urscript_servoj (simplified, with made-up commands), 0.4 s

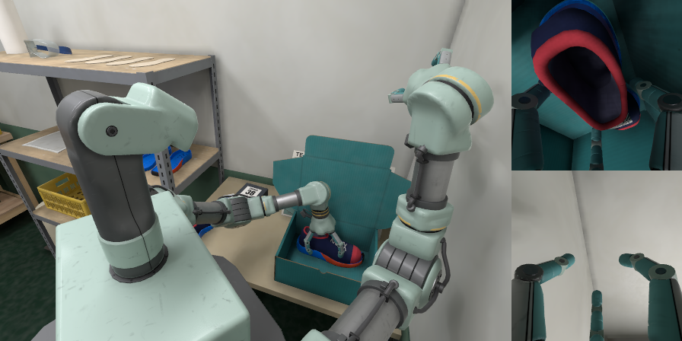R joints 80 -9 -9 99 59 -113 -9, 634 11 667, 84 53 -11, -37 70 61, 75, tips 0 -45 147, 39 23 146, -39 23 146. L joints 51 20 -39 66 83 -107 -86, 629 185 52, 15 -19 -97, 82 58 1, 107, tips 0 62 147, 53 -31 147, -53 -31 147. Torso joints 491. Base. Camera 24 -274 800, 47 73 -51, 84 -54 -1
right: servoj([1.3878, -0.1588, -0.1496, 1.7346, 1.0349, -1.9693, -0.1631])
right: rq_move(121)
right: set_thumb([0.000, -0.045, 0.147])
right: set_index([0.039, 0.023, 0.146])
right: set_middle([-0.039, 0.023, 0.146])
left: servoj([0.8907, 0.3534, -0.6827, 1.1563, 1.4414, -1.8638, -1.5065])
left: rq_move(63)
left: set_thumb([0.000, 0.062, 0.147])
left: set_index([0.053, -0.031, 0.147])
left: set_middle([-0.053, -0.031, 0.147])
set_torso([0.491])
set_base([0.000, 0.000, 0.0000])

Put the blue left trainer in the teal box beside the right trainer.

right: rq_move(120)
left: servoj([0.9879, 0.4244, -0.6810, 1.3067, 1.6936, -2.1052, -1.2950])
left: set_index([0.053, -0.030, 0.147])
left: set_middle([-0.053, -0.032, 0.147])
set_base([0.000, 0.000, 0.0004])
